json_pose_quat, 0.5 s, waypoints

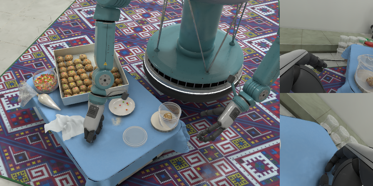R 560 -271 -4, 2 -2 -100, 99 -12 2, 2, tips 18 35 106, 18 60 107, 6 43 74. L 428 93 38, 3 -75 -66, -100 -4 0, 95, tips 15 8 124, 21 -102 125, 4 -102 126. Camera 1102 39 851, -67 -18 -72, -28 96 2
{"right": {"position": [0.560, -0.271, -0.004], "rotation": [0.014, 0.748, 0.663, -0.002], "gripper": 0.002, "thumb": [0.018, 0.035, 0.106], "index": [0.018, 0.060, 0.107], "middle": [0.006, 0.043, 0.074]}, "left": {"position": [0.428, 0.093, 0.038], "rotation": [0.287, 0.655, -0.632, 0.299], "gripper": 0.095, "thumb": [0.015, 0.008, 0.124], "index": [0.021, -0.102, 0.125], "middle": [0.004, -0.102, 0.126]}}

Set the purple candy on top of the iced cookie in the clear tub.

{"right": {"position": [0.551, -0.270, -0.004], "thumb": [0.018, 0.035, 0.107], "index": [0.018, 0.059, 0.108], "middle": [0.006, 0.043, 0.075]}, "left": {"thumb": [0.015, 0.008, 0.125], "index": [0.022, -0.102, 0.126], "middle": [0.004, -0.101, 0.125]}}
